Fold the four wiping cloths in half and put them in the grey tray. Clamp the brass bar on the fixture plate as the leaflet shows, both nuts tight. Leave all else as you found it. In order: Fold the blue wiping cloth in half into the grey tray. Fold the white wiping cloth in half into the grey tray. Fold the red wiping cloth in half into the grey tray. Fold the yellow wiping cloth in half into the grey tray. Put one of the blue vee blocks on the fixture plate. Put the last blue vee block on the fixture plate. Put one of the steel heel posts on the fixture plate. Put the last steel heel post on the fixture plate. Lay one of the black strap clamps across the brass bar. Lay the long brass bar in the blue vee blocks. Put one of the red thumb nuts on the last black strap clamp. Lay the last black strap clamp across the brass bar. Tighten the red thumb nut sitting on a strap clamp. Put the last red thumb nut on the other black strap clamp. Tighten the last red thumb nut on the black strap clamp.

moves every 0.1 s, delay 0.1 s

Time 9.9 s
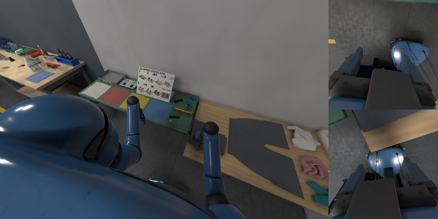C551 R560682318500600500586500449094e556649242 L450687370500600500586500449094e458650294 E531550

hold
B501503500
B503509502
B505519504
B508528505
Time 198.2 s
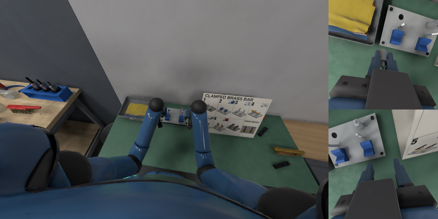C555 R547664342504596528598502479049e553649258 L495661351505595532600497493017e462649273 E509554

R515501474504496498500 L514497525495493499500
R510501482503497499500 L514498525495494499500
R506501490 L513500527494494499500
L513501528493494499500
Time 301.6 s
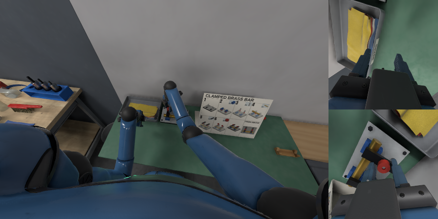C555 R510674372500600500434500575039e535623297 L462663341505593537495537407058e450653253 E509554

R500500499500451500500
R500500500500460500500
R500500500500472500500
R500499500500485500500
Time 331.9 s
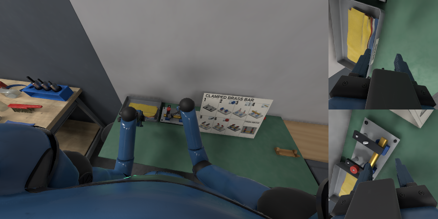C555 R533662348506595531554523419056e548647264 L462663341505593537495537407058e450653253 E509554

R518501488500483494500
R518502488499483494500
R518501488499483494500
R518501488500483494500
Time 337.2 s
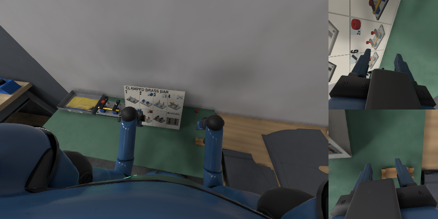C555 R562664329505593536600495498056e557653241 L462663341505593537495537407058e450653253 E509554

R504504519498499500500
R506506526497499500500
R508507534496499500500
R508507538496499500500
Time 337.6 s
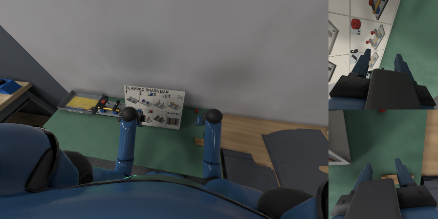C555 R563667339505594533600495499056e557652249 L462663341505593537495537407058e450653253 E509554

R508507540496499500500
R508508539496499500497
R507509537496499501500
R506510535496500501500
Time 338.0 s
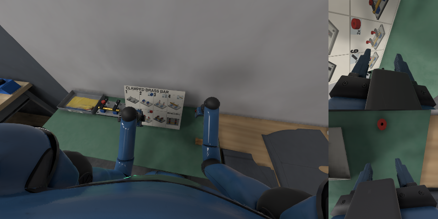C555 R567670356504596526600495501056e559647266 L462663341505593537495537407058e450653253 E509554

R505511533497500501500
R504512530497500501500
R503513528498500502500
R502514526498500502500
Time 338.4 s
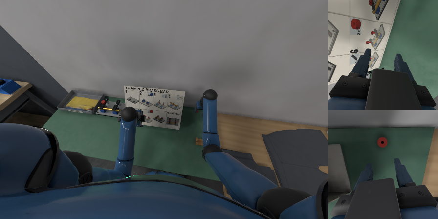C555 R569676370502598520600497501053e561640280 L462663341505593537495537407058e450653253 E509554

R502514521498500501500
R501514516499500501500
R501514511500500501497
R500511506
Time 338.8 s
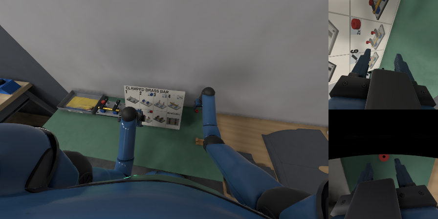C555 R570682379500599517600500501053e562634289 L462663341505593537495537407058e450653253 E509554

R500508502
R500505501
hold
hold
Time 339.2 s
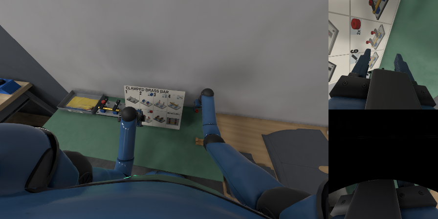C555 R570686380500598517600500501050e562633291 L462663341505593537495537407058e450653253 E509554

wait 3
R500502500
R500504501500499500496
R501507501
R501510501500499500493
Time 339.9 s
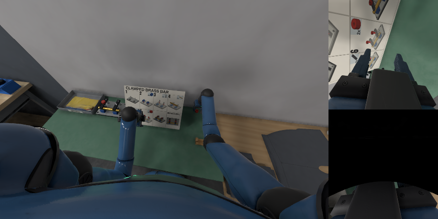C555 R570687380500598518600500502050e562633291 L462663341505593537495537407058e450653253 E509554

R501511502
R501510502500499500500
R501508501
R500506500
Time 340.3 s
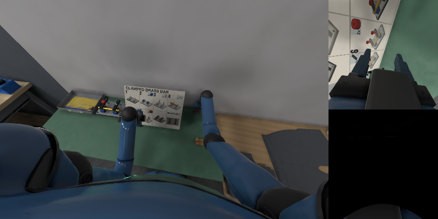C555 R570691381500598518600500503043e562632291 L462663341505593537495537407058e450653253 E509554

hold
R500500500
R500499500500500500460
R500500500500500500460
R500500500500500500460
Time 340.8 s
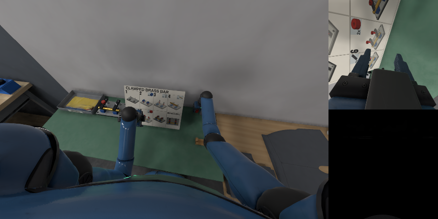C555 R571693382500598517600500503043e562632292 L462663341505593537495537407058e450653253 E509554

hold
R500499500500500500461
hold
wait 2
R500497499
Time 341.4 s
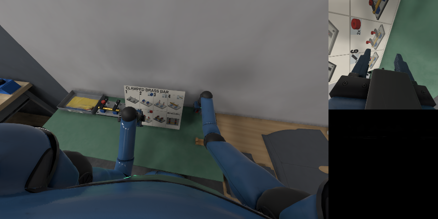C555 R571693382500598517600500503028e562631292 L462663341505593537495537407058e450653253 E509554

R500494498
R500489498
R500485497
R499480492
